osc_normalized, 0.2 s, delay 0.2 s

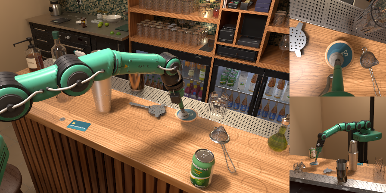R 280 -692 45, 11 -35 -93, -48 -84 26, 0. Camera -454 -335 631, 82 -21 -52, -25 -97 0

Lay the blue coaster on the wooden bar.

[-0.234, 0.126, 0.024, 0.013, 0.003, -0.066, 1.00]
